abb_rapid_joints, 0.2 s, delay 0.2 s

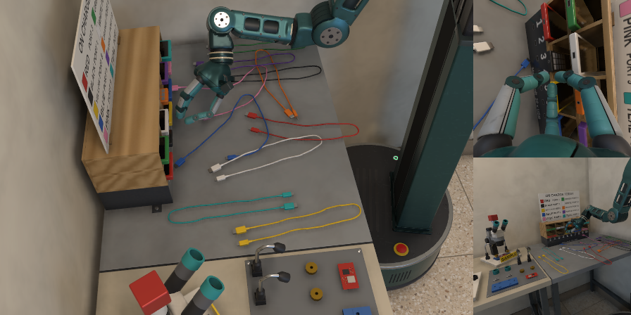R joints -9 18 85 47 -97 9, 554 232 123, 58 63 -52, 81 -36 46, 12, tips 0 -14 152, 12 7 153, -12 7 152. Torso joints 688. Base. Camera 245 1081 1058, 13 -61 -78, -99 -14 -6
MoveAbsJ [-8.6,18.2,85.0,46.6,-97.4,9.3], vmax, fine, tool0;
g_MoveTo 11.9;
Set_thumb [0.0,-14.4,152.3];
Set_index [12.1,7.0,152.6];
Set_middle [-12.5,7.2,152.1];
Set_torso [687.7];
Set_base [0.0,0.0,0.0];

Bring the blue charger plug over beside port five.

MoveAbsJ [-6.4,21.6,66.4,49.9,-93.7,-8.8], vmax, fine, tool0;
g_MoveTo 12.3;
Set_index [12.4,7.1,152.2];
Set_middle [-12.9,7.0,152.2];
